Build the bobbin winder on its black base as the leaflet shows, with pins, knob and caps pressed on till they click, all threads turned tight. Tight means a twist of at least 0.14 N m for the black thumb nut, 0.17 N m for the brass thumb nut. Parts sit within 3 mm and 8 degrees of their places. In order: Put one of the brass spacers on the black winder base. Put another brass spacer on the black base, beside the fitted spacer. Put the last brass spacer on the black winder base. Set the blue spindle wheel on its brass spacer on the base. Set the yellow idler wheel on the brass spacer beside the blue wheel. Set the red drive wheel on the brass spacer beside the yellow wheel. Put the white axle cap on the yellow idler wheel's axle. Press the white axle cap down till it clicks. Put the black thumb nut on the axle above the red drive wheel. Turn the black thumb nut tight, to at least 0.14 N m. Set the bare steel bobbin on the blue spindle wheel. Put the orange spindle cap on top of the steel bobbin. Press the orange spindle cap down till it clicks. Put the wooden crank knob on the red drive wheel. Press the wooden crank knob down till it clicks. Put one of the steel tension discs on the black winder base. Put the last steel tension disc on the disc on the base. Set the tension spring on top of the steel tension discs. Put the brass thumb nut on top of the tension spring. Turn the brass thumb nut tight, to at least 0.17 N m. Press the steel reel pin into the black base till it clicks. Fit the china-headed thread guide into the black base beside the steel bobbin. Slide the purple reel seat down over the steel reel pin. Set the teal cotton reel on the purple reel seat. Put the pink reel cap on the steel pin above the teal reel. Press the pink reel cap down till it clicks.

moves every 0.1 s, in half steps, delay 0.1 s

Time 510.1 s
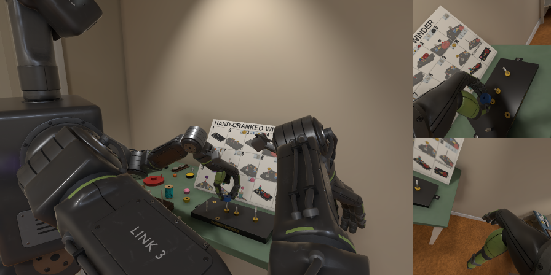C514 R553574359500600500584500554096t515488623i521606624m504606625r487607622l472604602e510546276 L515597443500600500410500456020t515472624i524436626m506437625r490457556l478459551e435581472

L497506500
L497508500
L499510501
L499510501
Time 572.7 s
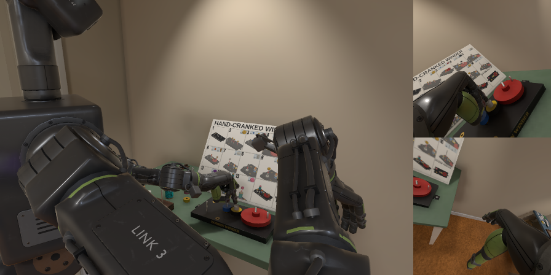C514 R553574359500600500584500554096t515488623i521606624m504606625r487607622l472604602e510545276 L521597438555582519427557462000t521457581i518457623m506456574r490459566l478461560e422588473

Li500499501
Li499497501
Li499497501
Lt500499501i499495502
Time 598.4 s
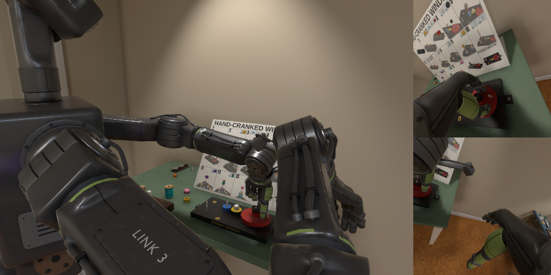C514 R553574359500600500584500554096t515488623i521606624m504606625r487607622l472604602e511546276 L541600425499600500480500402030t515475624i524431625m506428625r490459566l478461559e472544443

L476496545m500502500
L456496520e486498545
L450498516m500499500e483500544
L449498518e482500543
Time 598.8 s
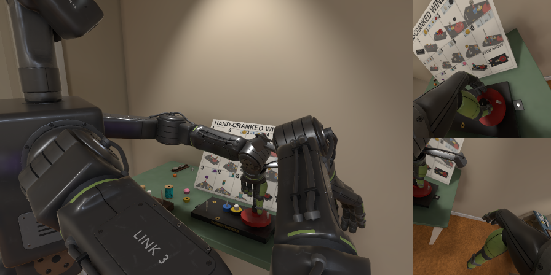C514 R553574359500600500584500554096t515488623i521606624m504606625r487607622l472604602e511546276 L537600431500600499480499402033t520479625i524431625m506432625r490459566l478461559e470544451

L458498489t493493499
L478498458t497493499
L514500458t500498500
L542500478t501500500
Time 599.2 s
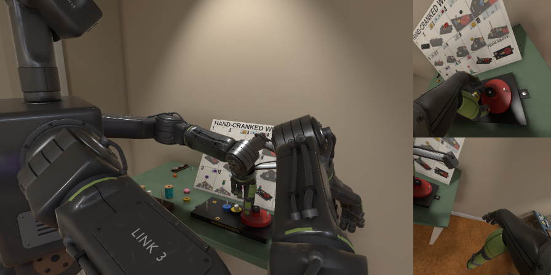C514 R553574359500600500584500554096t515488623i521606624m504606625r487607622l472604602e511546276 L531600428500600500480500402029t513475624i524431625m506431625r490459566l478461559e468545455

L556498479
L553498482t501501500
L532498515m501505499
L506498548m500506499
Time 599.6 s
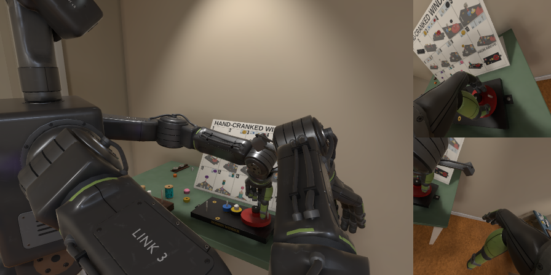C514 R553574359500600500584500554096t515488623i521606624m504606625r487607622l472604602e511546276 L542600425499600500480500402030t515475624i524431625m506428626r490459566l478461559e472544443

L476496545m500502500
L456496520e486498545
L448498514m500499500e482500546
L448498517t493498499e483502542
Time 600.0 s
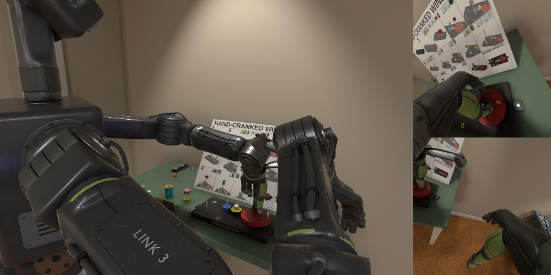C514 R553574359500600500584500554096t515488623i521606624m504606625r487607622l472604602e511546276 L537600432501600499480499402031t524478625i524431625m506432625r490459566l478461559e470544451

L455500489t490496500e495506512
L471500462t488493499e508502482
L509498459t496497499e518500457
L544498480t498499500e522498446
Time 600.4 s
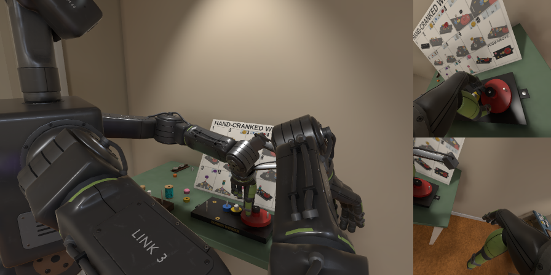C514 R553573359500600500584500554096t515488623i521606624m504606625r487607622l472604602e511546276 L530600428500600500480500402030t515475624i524431625m506431625r490459566l478461559e468544455

L559498479e525498432
L550500477t501501500e521496439
L508498501
L470496529m500507499
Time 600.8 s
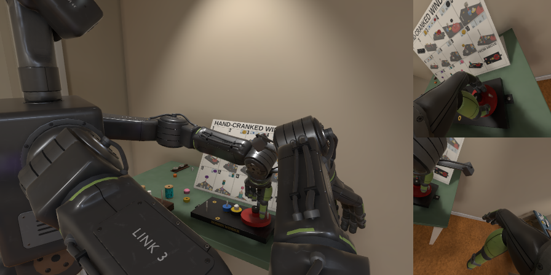C514 R553574359499600500584501554096t515488623i521606624m504606625r487607622l472604602e510546276 L541600424499600500481500402031t514475624i524431625m506427626r490459566l478461559e472544444

L467496532m500506499
hold
Lm500500499
Lm500498500
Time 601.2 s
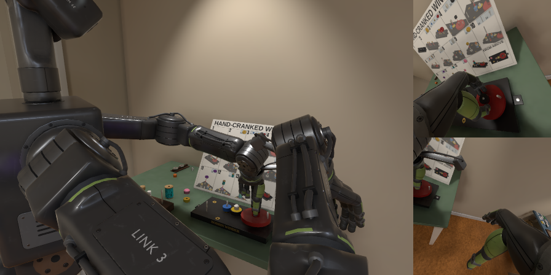C514 R553574359500600500584500554096t515488623i521606624m504606625r487607622l472604602e511546276 L536600429500600500480500402029t515476624i524431625m507433625r490459566l478461559e470544451

hold
hold
hold
hold
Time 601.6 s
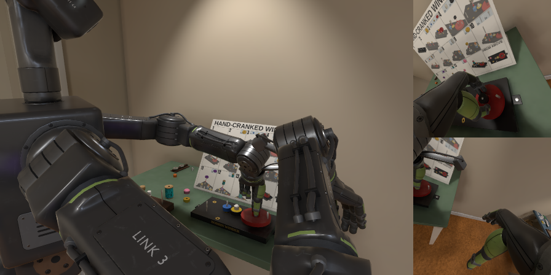C514 R553574359500600500584500554096t515488623i521606624m504606625r487607622l472604602e511546276 L536600429500600500480500402030t515476624i524431625m507431625r490459566l478461559e470544450

hold
Li500501500m500501500
Lt500496500i500505500m500505500
hold
Li500505500m500505500
Lt500497500i500505500m500505500
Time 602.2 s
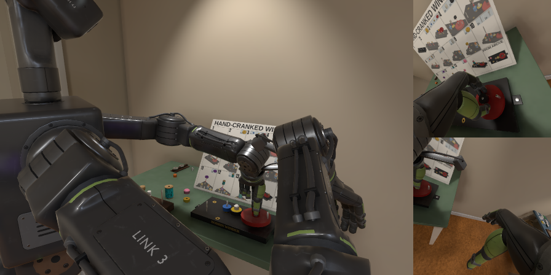C514 R553574359500600500584500554096t515488623i521606624m504606625r487607622l472604602e511546276 L536600429500600500480500402023t515473624i524435625m507435625r490459566l478461559e470544450

Lt500497500i500505500m499500500
Lt500501500m500499500
Lt501491498i499504498m500505498r500500499
Lt502482494i498508496m500510496r500500497l501500497
Lt501486496i499506497m499508497
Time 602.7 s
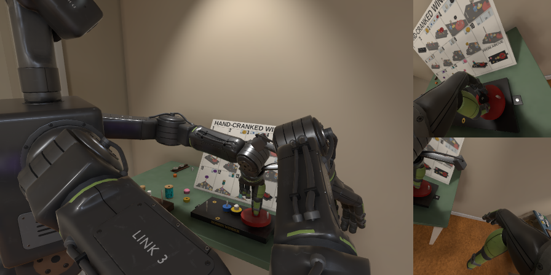C514 R553574359500600500584500554096t515488623i521606624m504606625r487607622l472604602e511546276 L536600429500600500480500402019t515471624i524439625m507436625r490459566l479461559e470544451

Lt501485496i499507498m499508497r500500497
L497496503500510500500t501484495i499508498r500500497l501500498
L497496503500528500500m500509497l500500498
L497496503500538497500i498509497r500500497l500500498
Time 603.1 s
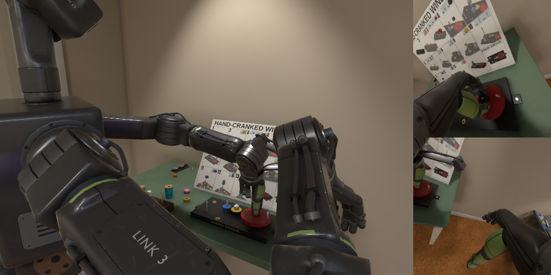C514 R553574359500600500584500554096t515488623i521606624m504606625r487607622l472604602e511546276 L536600429499600500475500403017t515470624i524439625m506437625r490460562l479461556e470544451

L497496503500542497500r500500497l500500498
L499496501500542500500e485484535
L497496500500542500500t497482494r500499497l500499498
L497496500500542500500t496479493i499510497m500508497
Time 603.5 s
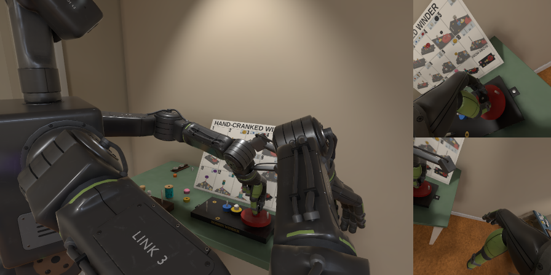C514 R553574359500600500584500554096t515488623i521606624m504606625r487607622l472604602e511547276 L536600429500600500446500416016t519470624i523439625m506439625r490460559l479461553e467542459

L497496500499542499500t495477492i499512496m500508496
L497496500499534499500t494477491m500509496r499499499l500499499
L499496501500524500500t493477491
L499496501500518500500t492477491r499499499l500499499
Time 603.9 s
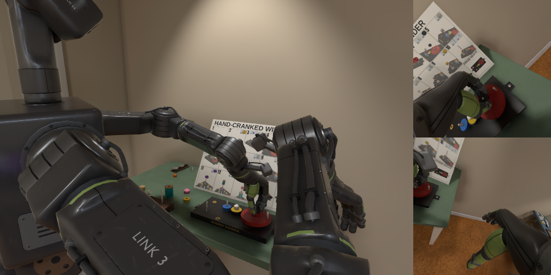C514 R553574359500600500584500554096t515488623i521606624m504606625r487607622l472604602e511547276 L536600429500600500426500433015t521469624i524439625m506440625r490458557l478459552e463541466

L499496501500516500500
L497498500500496500500t490478491m500508496r500499499
hold
hold
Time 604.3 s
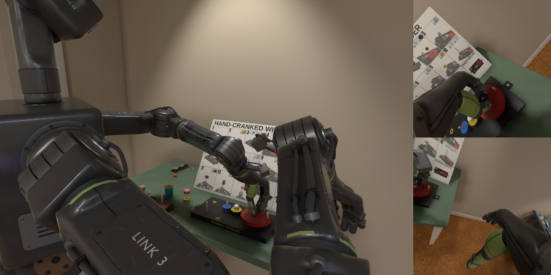C514 R553574359500600500584500554096t515488623i521606624m504606625r487607622l472604602e511547276 L536600429500600500424500435014t520469624i525440625m505439625r490458556l478458551e462541467

Lt490478492m500510496
hold
Lt494487496i498507498m501506498
Lt499498500i500501500m500501500
Lt500502500i500498500m500498500
Lt500503500i500496500m500496500
Lt498507500i500491500m500492500r500501501l500501501
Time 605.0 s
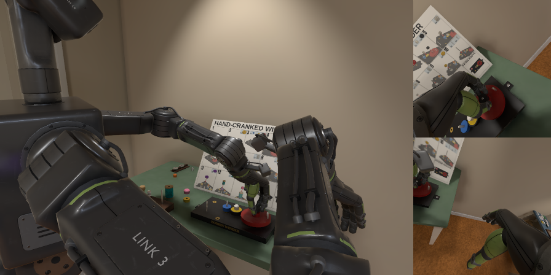C514 R553574359500600500584500554096t515488623i521606624m504606625r487607622l472604602e511547276 L536600429500600500424500435018t521471624i525438626m505437625r490457556l478458551e462541467

Lt496508500i500490500m501493500r500503503
Lt495506500i499494500r500502506l501502505
Lt496501500l501501504
Li499501500r500500503
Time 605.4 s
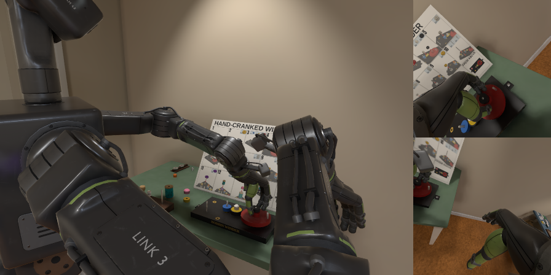C514 R553574359500600500584500554096t515488623i521606624m504606625r487607622l472604602e511547276 L536600429500600500424500435034t517478624i524429625m506430625r490460560l478460554e462541467

Lr500500502l501501503
Lr500500502
Lr500500502l500501503
Lr500500502l500500502
L499492501r500500502
L499476501r500500502
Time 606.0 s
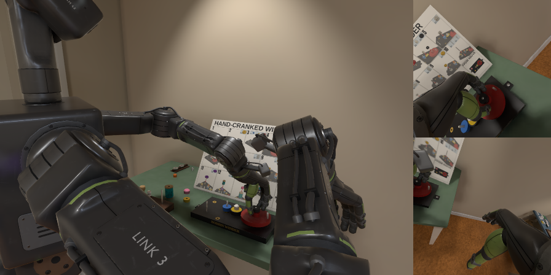C514 R553574359500600500584500554096t515488623i521606624m504606625r487607622l472604602e511547276 L536600429500600500424500435032t515477624i524430625m506430625r490460564l479461559e462541467

L490460504500502500500t500501500i500498500m500498500
L471450510500508500500
L448454520500514500500
L422472532500522500500t500501500e444478569
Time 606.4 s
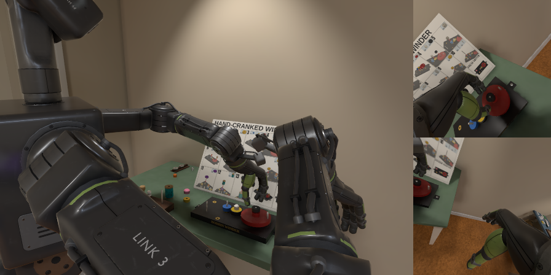C514 R553574359500600500584500554096t515488623i521606624m504606625r487607622l472604602e511547276 L533592430500600500422500438035t515478624i524428625m506428625r490460566l479461559e461538470

L403492538500530500500e423484582
Re500500500 L399500539500532500500
L397500538499532501500
L397496538499532501500
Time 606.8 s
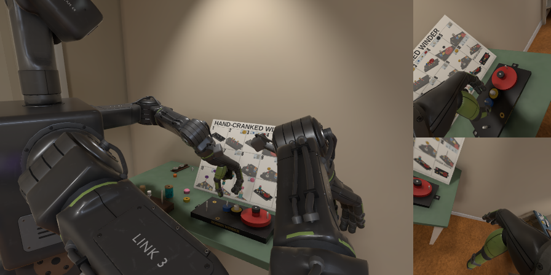C514 R553574359500600500584500554096t515488623i521606624m504606625r487607622l472604602e511547276 L513590438500600501410501456035t515478624i524428625m506428625r490460566l479461559e445535486

L397502538499530501500
L399500539500530500500
L399500539500532500500
L399498539499532501500
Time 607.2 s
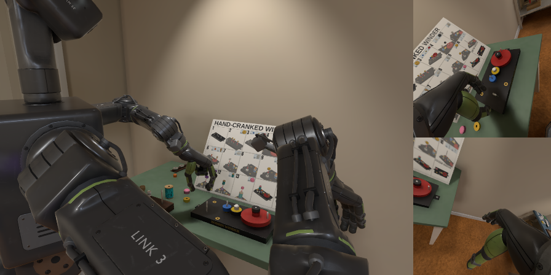C514 R553574359500600500584500554096t515488623i521606624m504606625r487607622l472604602e511547276 L491590447501600501402501478036t515478624i524428625m506428625r490460566l479461559e420535499

L399498539499530501500
L399500539500530500500
L399500539501532501500
L399498539501532501500
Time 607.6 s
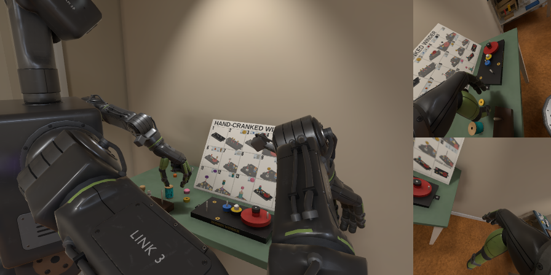C514 R553574359500600500584500554096t515488623i521606624m504606625r487607622l472604602e511547276 L469590455500600500400500501036t515478624i524428625m506428625r490460566l479461559e388534502

L400498541500530500500
L400500541500530500500
L399500539500532500500
L400500541501532501500e392508414
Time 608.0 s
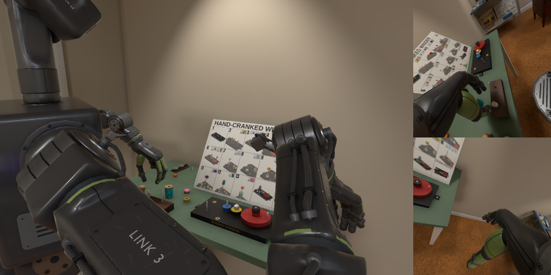C514 R553574359500600500584500554096t515488623i521606624m504606625r487607622l472604602e511547276 L448590464501600500403500524036t515478624i524428625m506428625r490460566l479461559e355534491

L409512536501530501500e417514424
L428540527499524501500
L449564521499516501500
L477568513501510501500
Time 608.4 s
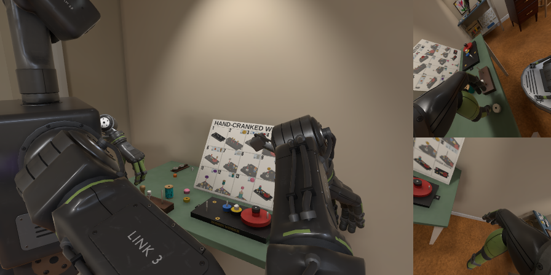C514 R552574359500600500584500554096t515488623i521606624m504606625r487607622l472604602e511547276 L430596470501600500409501542036t515478624i524428625m506428625r490460566l479461559e336535475

L494554505501504501500
L501528501
hold
hold
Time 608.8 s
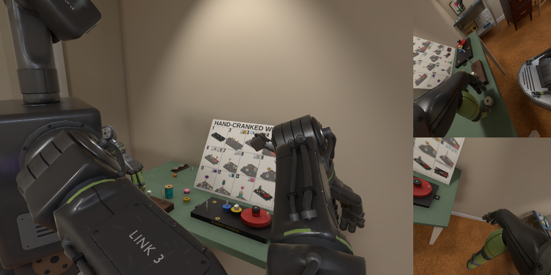C514 R553574359500600500584500554096t515488623i521606624m504606625r487607622l472604602e511547276 L428606471500600500410500544036t515478624i524428625m506428625r490460566l479461559e337534476

hold
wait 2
L501498499
hold
hold
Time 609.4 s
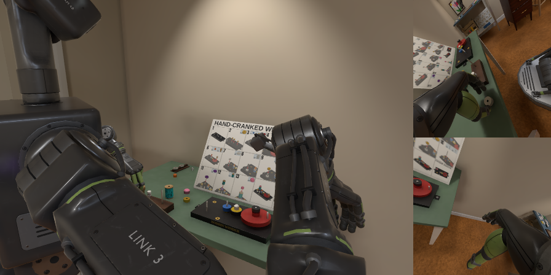C514 R553574359500600500584500554096t515488623i521606624m504606625r487607622l472604602e511547276 L428605471500600500410500544036t515478624i524428625m506428625r490460566l479461559e337534476

L501500499
L501502501
L503506503
L501508504
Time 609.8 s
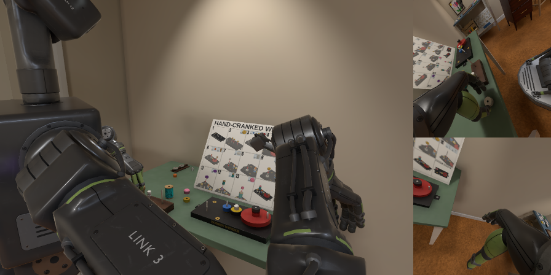C514 R553574359500600500584500554096t515488623i521606624m504606625r487607622l472604602e511547276 L429606471500600500410500544036t515478624i524428625m506428625r490460566l479461559e337534476

L501508504
L501508504
L503510503
L501510501
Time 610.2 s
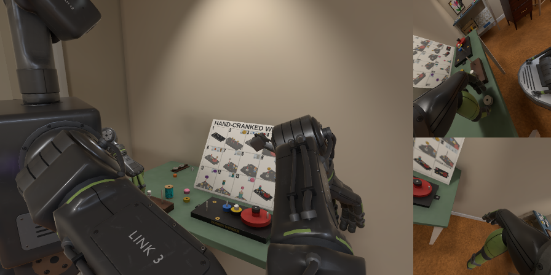C514 R553574359500600500584500554096t515488623i521606624m504606625r487607622l472604602e511547276 L429608472500600500410500544036t515478624i524428625m506428625r490460566l479461559e338534478

L500510500
L500508500
L500508500
L500510500
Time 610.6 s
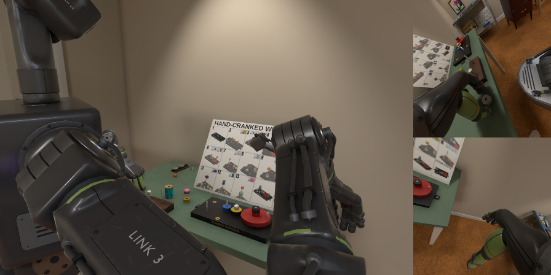C514 R553574359500600500584500554096t515488623i521606624m504606625r487607622l472604602e511547276 L429610472500600500410500544036t515478624i524428625m506428625r490460566l479461559e339534479

L500510500
L500510500
L500510500
L500508500
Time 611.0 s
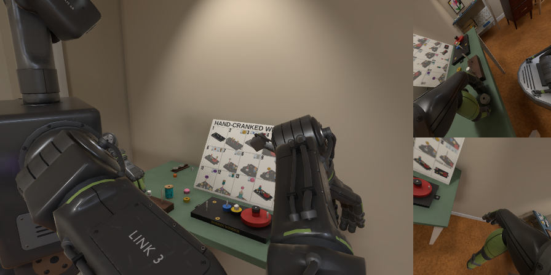C514 R553574359500600500584500554096t515488623i521606624m504606625r487607622l472604602e511547276 L429612472500600500410500544036t515479624i524428625m506428625r490460566l479461559e340534479

L500498500
hold
hold
hold
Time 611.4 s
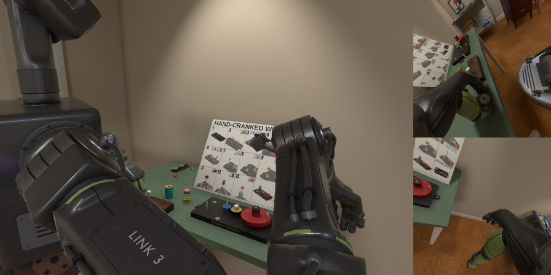C514 R553574359500600500584500554096t515488623i521606624m504606625r487607622l472604602e511547276 L429612472500600500410500544036t515479624i524428625m506428625r490460566l479461559e340534480

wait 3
L500500503
Lt500495500i500505500m500505500
hold
Li500505500
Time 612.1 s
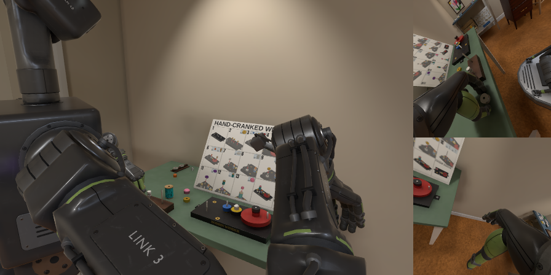C514 R553574359500600500584500554096t515488623i521606624m504606625r487607622l472604602e511547276 L429612473500600500410500544032t515477624i524430626m506430625r490460566l479461559e340534480

Lt500496500i500505500m500505500
Lt500496500i500505500m500505500
Lt500496500i500506500
Lt500495500i500506500m500505500
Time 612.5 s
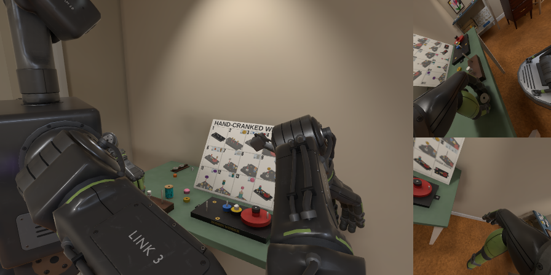C514 R553574359500600500584500554096t515488623i521606624m504606625r487607622l472604602e511547276 L429612473500600500410500544022t515473625i524436626m506436625r490460566l479461559e340534480

Lt500495500i500506500m500505500
Lt500499500i500500499m500505500
Lt500495499i499503499m500501499
Lt500490497i499504498m500502498r500500498l500499499
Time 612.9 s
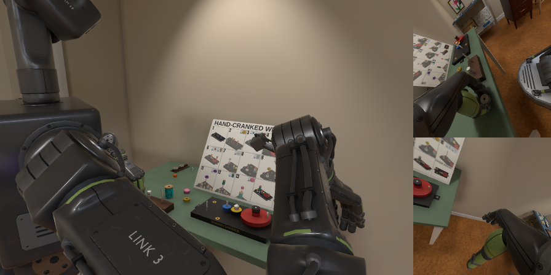C514 R553574359500600500584500554096t515488623i521606624m504606625r487607622l472604602e511547276 L429612473500600500410500544019t515473625i524439626m506440626r490460566l479461559e340534480

Lt501486496i499507498m500504497r500500497l501500497
L500500500
Li499507498m500505498r500500497l501499497
Lr500500497l501499497
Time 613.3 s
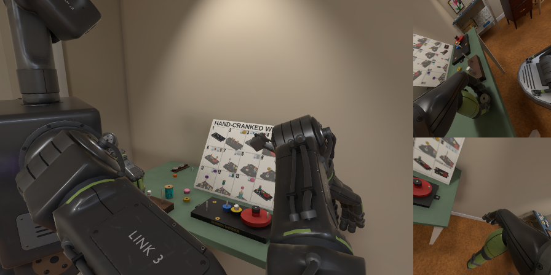C514 R553574359500600500584500554096t515488623i521606624m504606625r487607622l472604602e511547276 L429612473500600500410500544017t515471624i524440625m506439625r490460563l479461557e340534480

hold
Lr500500497l500500498
L500494500
L500480500r500499497l500500498
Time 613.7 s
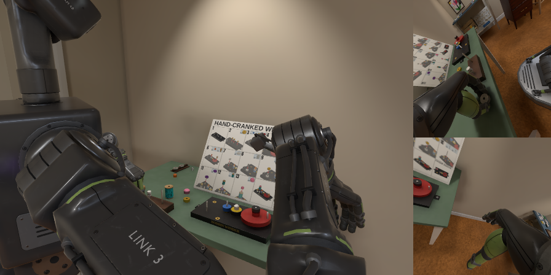C514 R553574359500600500584500554096t515488623i521606624m504606625r487607622l472604602e511547276 L429612473500600500410500544017t515471624i524440625m506439625r490460560l479460554e340534480

L500458500
L500434500
L510422496500496500500r500499499l500499499
L533432486500488500500
